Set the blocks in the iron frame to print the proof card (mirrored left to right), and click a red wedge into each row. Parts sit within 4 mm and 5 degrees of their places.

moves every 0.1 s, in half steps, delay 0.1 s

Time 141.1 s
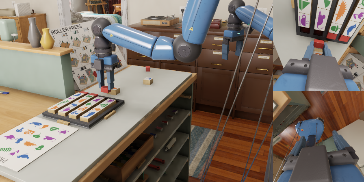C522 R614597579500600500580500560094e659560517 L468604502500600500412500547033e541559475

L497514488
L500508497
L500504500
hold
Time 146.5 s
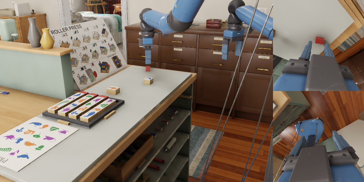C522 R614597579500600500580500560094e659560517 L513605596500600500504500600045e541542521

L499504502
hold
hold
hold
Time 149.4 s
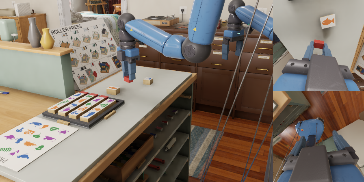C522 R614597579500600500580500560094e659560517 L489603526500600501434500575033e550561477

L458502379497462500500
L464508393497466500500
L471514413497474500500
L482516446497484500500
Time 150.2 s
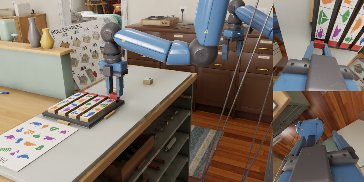C522 R614597579500600500580500560094e659560517 L477607492500600500412500548033e553562470

hold
hold
L496502495
L494506491
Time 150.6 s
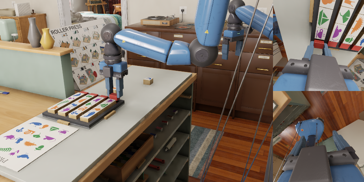C522 R614597579500600500580500560094e659560517 L477608492500600500412500548033e553562470

L496512492
L500516497
L502518501
L502518501
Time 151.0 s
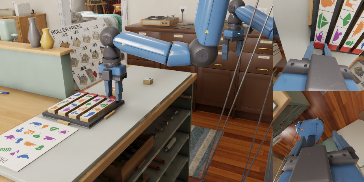C522 R614597579500600500580500560094e659560517 L477611491500600500412500548033e553562470

L500514500
L500520500
hold
hold
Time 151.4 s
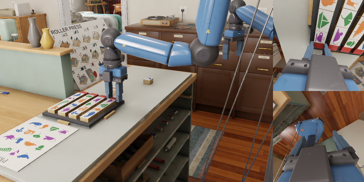C522 R614597579500600500580500560094e659560517 L477612491499600500412499548033e553561470

L500512500
L500506500
L500500500
L500496500
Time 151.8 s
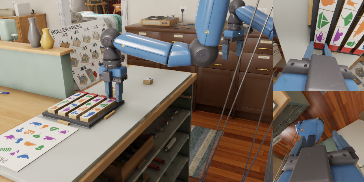C522 R614597579500600500580500560094e659560517 L477612491500600500412500548033e553562470

hold
hold
L500498500
L500500500501498498510
L500500500501498498506
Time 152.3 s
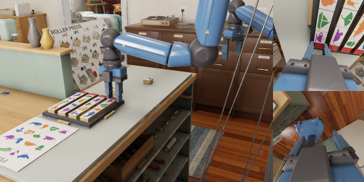C522 R614597579500600500580500560094e659560517 L477612491500600500412500548033e553562470

hold
hold
L500500500500500500500
hold
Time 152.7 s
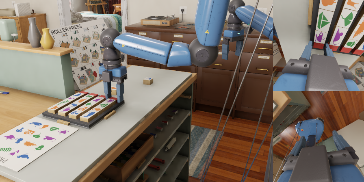C522 R614597579500600500580500560094e659560517 L477612491500600500412500547039e553562470

L500498500
L500488500
L503474500
L508460499
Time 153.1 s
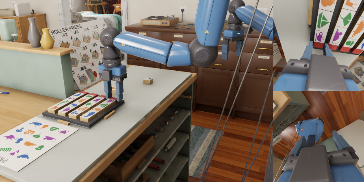C522 R614597579500600500580500560094e659560517 L477610491500600500412500548039e553562470

L520450500500500500540
L544448500498500499540
L569450500498500499540
L580466498500500500540
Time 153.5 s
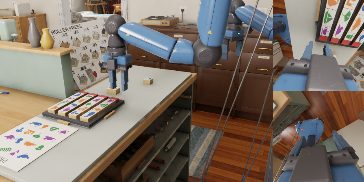C522 R614597579500600500580500560094e659560517 L484599491500600500412500548039e556562469

L577482499501500498540
L553494498501500498537
L527500500
L510502500
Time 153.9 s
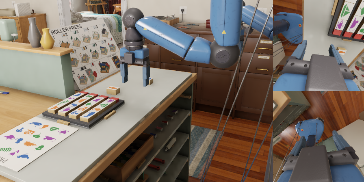C522 R614597579500600500580500560094e659560517 L498595491500600500412500547079e568562465

hold
hold
hold
hold
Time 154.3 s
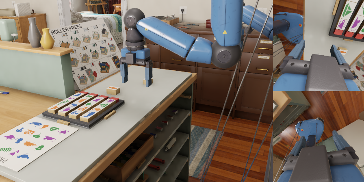C522 R614597579500600500580500560094e659560517 L498596491500600500412500547090e570562465

hold
hold
hold
hold
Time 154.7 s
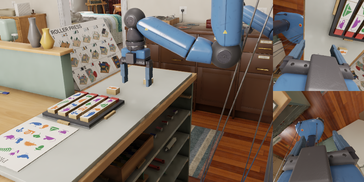C522 R614597579500600500580500560094e659560517 L498595491500600500412500547090e570562465

hold
hold
hold
hold
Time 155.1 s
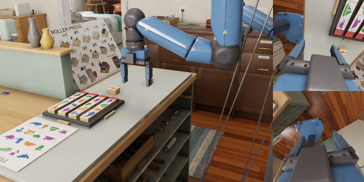C522 R614597579500600500580500560094e659560517 L498595491500600500412500547090e570562465

done
